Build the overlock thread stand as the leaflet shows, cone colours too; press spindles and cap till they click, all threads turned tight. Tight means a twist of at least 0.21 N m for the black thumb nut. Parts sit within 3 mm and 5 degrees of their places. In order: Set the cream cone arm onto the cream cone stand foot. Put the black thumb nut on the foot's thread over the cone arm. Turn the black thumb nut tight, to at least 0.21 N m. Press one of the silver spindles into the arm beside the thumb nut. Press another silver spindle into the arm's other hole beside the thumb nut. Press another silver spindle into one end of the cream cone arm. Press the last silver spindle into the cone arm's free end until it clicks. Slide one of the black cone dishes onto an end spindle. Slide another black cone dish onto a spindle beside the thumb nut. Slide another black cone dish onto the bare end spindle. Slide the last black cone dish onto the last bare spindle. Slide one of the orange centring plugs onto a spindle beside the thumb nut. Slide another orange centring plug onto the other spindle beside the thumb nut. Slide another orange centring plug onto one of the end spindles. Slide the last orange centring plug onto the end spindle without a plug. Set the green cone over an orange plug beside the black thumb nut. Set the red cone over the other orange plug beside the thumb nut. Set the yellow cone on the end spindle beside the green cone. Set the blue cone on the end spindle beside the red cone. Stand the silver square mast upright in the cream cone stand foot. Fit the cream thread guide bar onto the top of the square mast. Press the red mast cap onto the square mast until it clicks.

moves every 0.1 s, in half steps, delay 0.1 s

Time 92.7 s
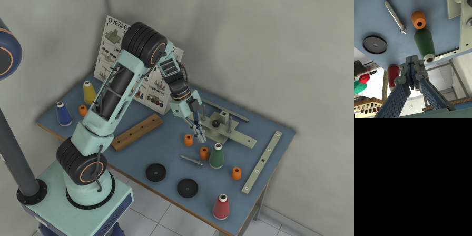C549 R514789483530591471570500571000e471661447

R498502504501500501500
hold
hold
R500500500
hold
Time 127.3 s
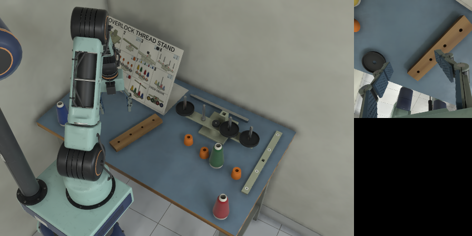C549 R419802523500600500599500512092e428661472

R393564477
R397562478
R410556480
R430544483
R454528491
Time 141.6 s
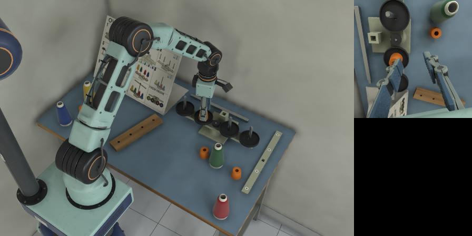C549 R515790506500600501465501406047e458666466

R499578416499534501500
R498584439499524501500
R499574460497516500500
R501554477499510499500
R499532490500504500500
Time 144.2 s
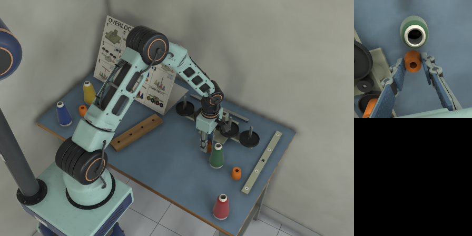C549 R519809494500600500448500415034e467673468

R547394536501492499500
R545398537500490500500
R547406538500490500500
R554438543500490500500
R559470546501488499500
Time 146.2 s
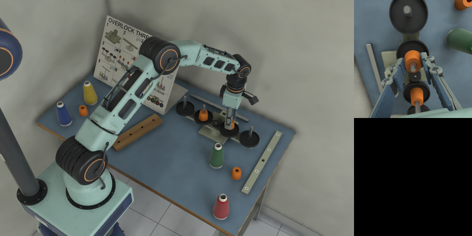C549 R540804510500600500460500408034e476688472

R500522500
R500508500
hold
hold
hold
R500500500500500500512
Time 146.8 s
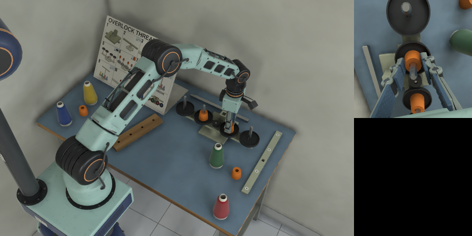C549 R540807510500600500461500408034e477689472

hold
hold
hold
R500494500
R500476500
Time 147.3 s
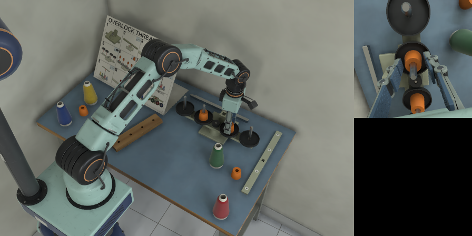C549 R540807510500600500461500408046e477689472

R500452500
R500424500
R500414497
R500430489500498500500
R504454475499494501500
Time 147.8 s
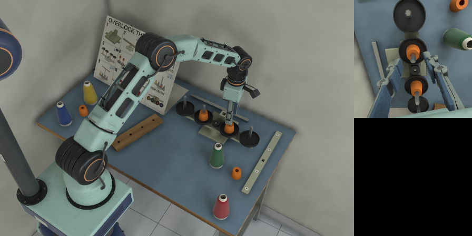C549 R540789509501600501461501408046e473679468

R507478449499488501500
R510500423500482500500
R510524403500478500500
R512544399499478501509
R512566401499478501500
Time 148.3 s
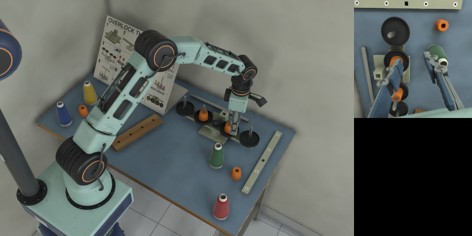C549 R543791489500600500477500403048e476673459

R510578408500478500500
R510580414500480500500
R508568427500484500500
R506548448500488500500
R503530468500492500500
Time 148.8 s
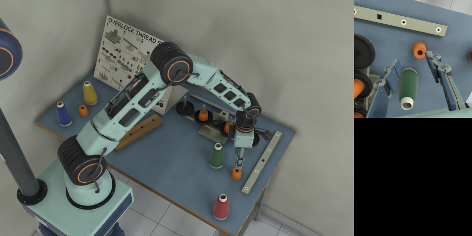C549 R546810468500600500493500400055e486677451

R500514486
hold
hold
hold
hold
R499514499
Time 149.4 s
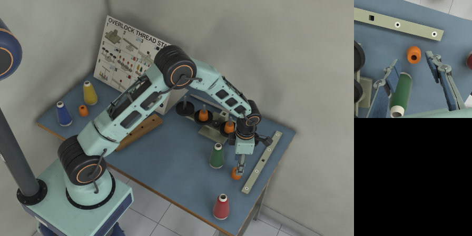C549 R546812466500600500495500400055e487678450

R497530497
R496544498
R497548500
R500538500
R500524500500500500474
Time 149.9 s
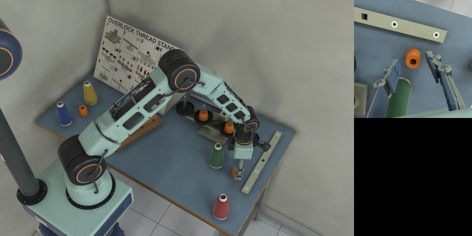C549 R545821466500600500495500400055e491684451

R500510500
hold
hold
hold
hold
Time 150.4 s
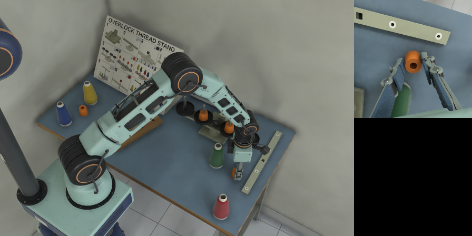C549 R545823466500600500495500400035e491685451

R500496500
R501480504
R504458510500496500500
R512430527500492500500
R520410545500486500500
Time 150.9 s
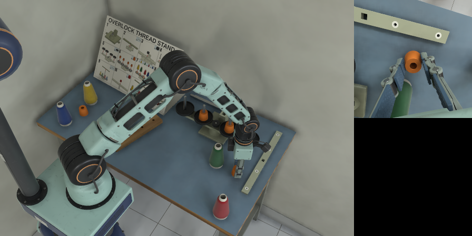C549 R546817467500600500497500400035e488681451

R524398555500482500500
R525398556500482500500
R528396559500482500500
R526408560500482500500
R532440569500478500500
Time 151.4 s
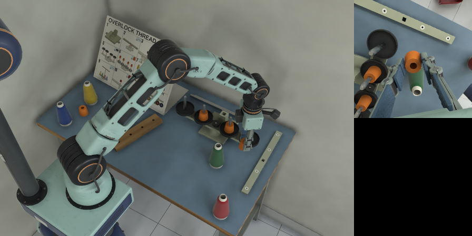C549 R552789482501600500513500401035e482675453

R533474573500476500500
R529500563500480500500
R518510543501486499500
R509508522
hold
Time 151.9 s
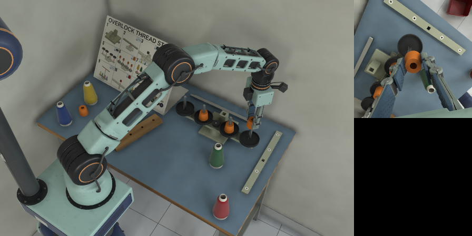C549 R559784497501600500529500404035e486684458

R501500501
hold
R500502500
R500512500
R501522501
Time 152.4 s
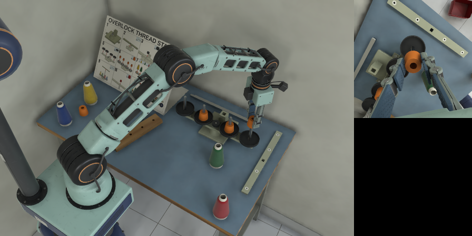C549 R559785498501600501529500404035e486684458

R503530503
R501534501501500499500
R500552500
R500568500
R500570500
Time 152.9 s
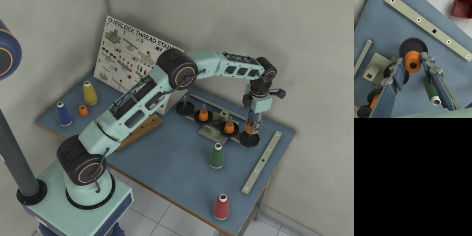C549 R559798498501600501529501404035e489690460

R500558500
R500538500
R501522501
hold
R500502500
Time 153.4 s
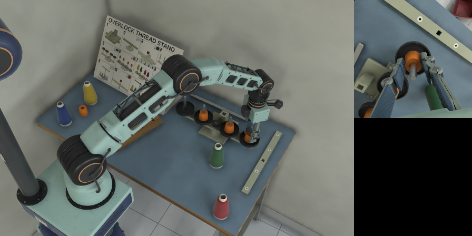C549 R559807498501600501529501404035e491695461

hold
hold
R500500500500500500512
hold
hold
hold
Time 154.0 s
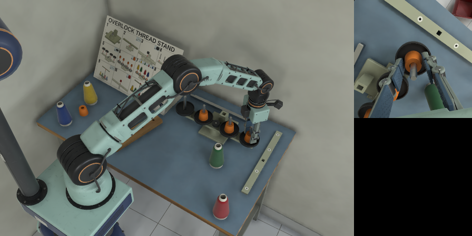C549 R559807498502600501529501404047e491695461

hold
hold
R500488500
R500468500
R500440500
R500416500
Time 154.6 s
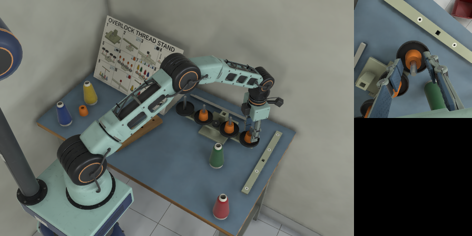C549 R559801498502600501529501404047e489691460

R494416503
R483438505499496501500
R460464513499492501500
R431482520500488500500
R403494528500484500500
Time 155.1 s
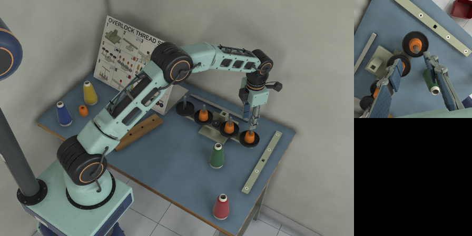C549 R551786501502600501534501406047e482679459

R387500532499482501500
R377506535499480501500
R376508537499478501500
R376510537500478503500
R379512534500478503500
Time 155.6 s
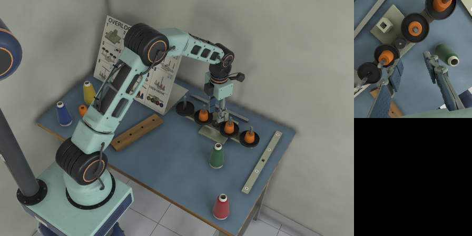C549 R519788510501600501551500414047e465666461

R379514534499478501500
R377514535499480501500
R377514535499480501500
R381514534500480500500
R377516535501478501500
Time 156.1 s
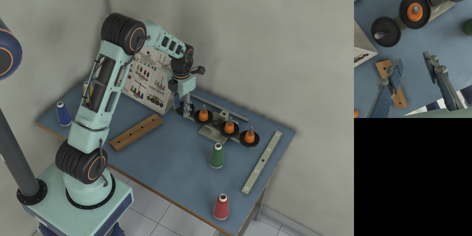C549 R485792520501600501567500426047e451661465

R379514534500478503500
R379516534499480501500
R378518537500480500500
R379520534500480500500
R379520534499478501500
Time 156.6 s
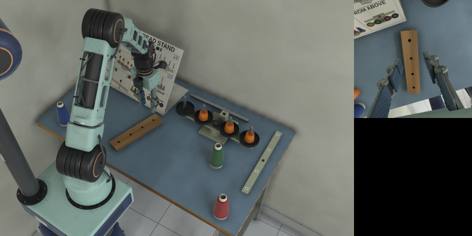C549 R452796529501600501580500441047e437662471

R377524535500478503500
R377526535501480501500
R378524537500480500500
R379524534500478500500
R381526534501478501508
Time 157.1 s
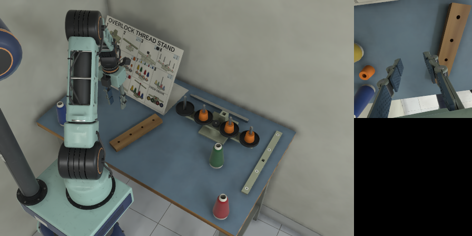C549 R419803539501600500591499458047e422668479

R381528534501480501500
R383528536500480500500
R393526532500482500500
R411520525501484501500
R436514519501488501500
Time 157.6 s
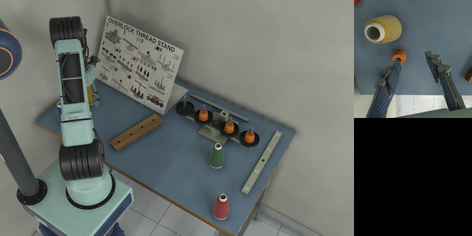C549 R389810547501600500597499474055e408679486

R464508512501494501500
hold
R499500501
hold
hold
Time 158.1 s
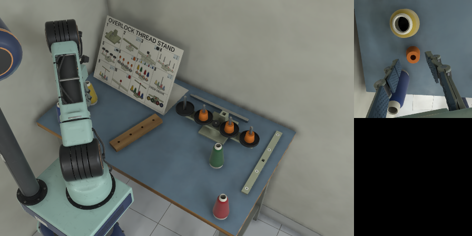C549 R384811548500600500597500477055e405682487

R501516499
R500532497
R500546497
R500546500
R500540500
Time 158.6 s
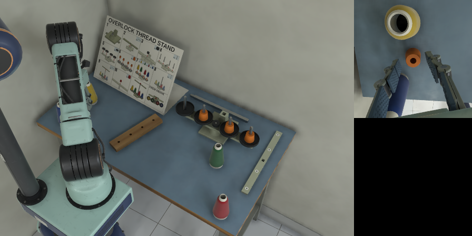C549 R385819548500600500597500477055e405687490

R500524500500500500475
R499512499
hold
R500500500
hold
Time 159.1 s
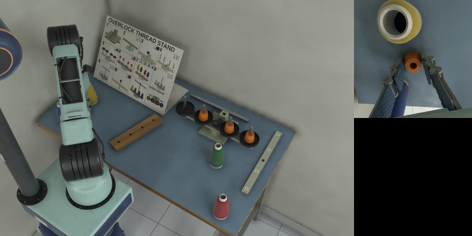C549 R384823548500600500597500477034e404689491

hold
R501496499
R510480499500498500500
R524462499500496500500
R557448496500492500500
R591444492500488500500
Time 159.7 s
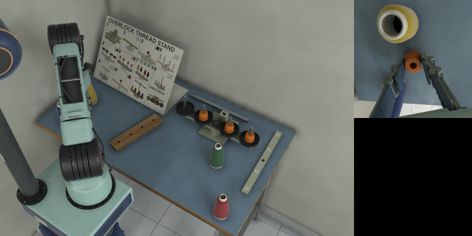C549 R388817548500600500598500479034e408683489

R611442490499486501500
R616442490499484501500
R618446491499484499500
R621448491499484499500
R623450491499484499500
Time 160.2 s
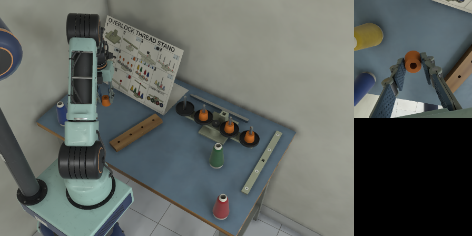C549 R419802545500600500600500493034e428671481

R625454490500484500500
R622458490500484500500
R622460490499484499500
R625460490500482497500
R625462490501482499500
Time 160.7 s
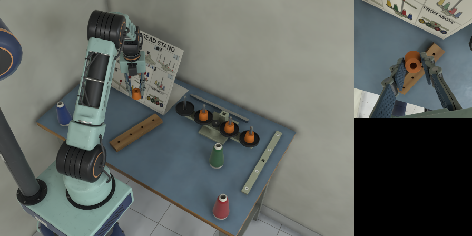C549 R452790543500600500600500509034e446666473

R628466490500484500500
R629474492500484500500
R621488491500484500500
R609498491501484499500
R584508493501488499500
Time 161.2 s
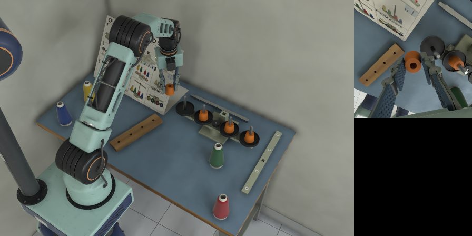C549 R486783540500600501597500524034e461670468

R555512495500492497500
R526508498
hold
hold
R499500501
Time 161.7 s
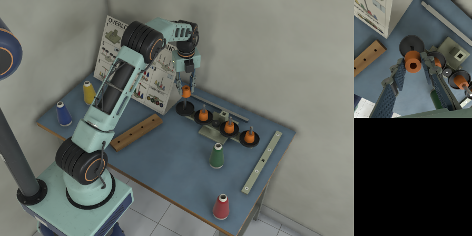C549 R496785539501600501596499529034e465672468

hold
hold
R497510500501500501500
R496522501
R496530501
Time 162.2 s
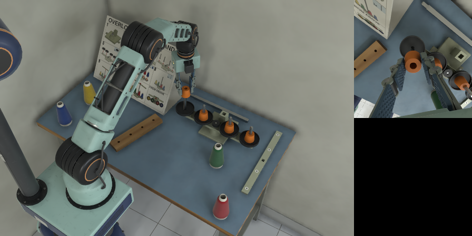C549 R496787539500600502596499529034e465673469

R499536501
R499552501
R500566500
R499568501
R499556501
